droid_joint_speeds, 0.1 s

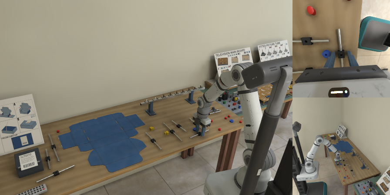R joints -9 24 121 0 34 83, 495 71 18, 0 0 -100, -96 -28 0, 39. Torso joints 386. Base. Camera -658 764 1003, 83 -24 -49, -27 -96 2

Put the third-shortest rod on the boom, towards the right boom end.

[0.00, 0.00, 0.00, 0.00, 0.00, 0.00, 0.91, 0.000, 0.000, 0.000, 0.00]
